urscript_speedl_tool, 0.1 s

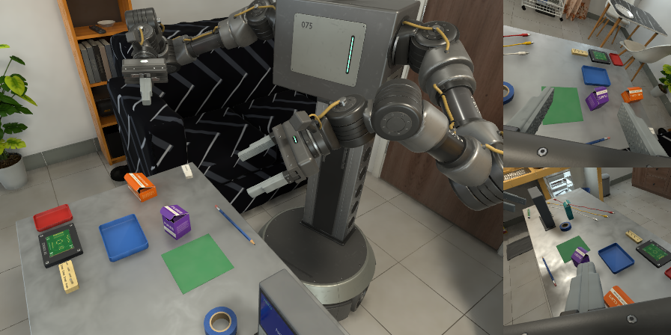R -266 359 808, 17 45 -88, -98 -4 -20, 0. L -3 386 532, -87 49 -7, -21 -24 95, 82. Base. Camera 624, 0 58 82, 100 0 0

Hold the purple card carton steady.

speedl(in_tool([0.009, 0.013, 0.235, 0.40, -0.17, -0.22]), a=5) # right
rq_move(255) # right
speedl(in_tool([-0.064, 0.081, 0.164, 0.44, -0.09, -0.14]), a=5) # left
rq_move(65) # left
set_base([0.000, 0.000, 0.00])
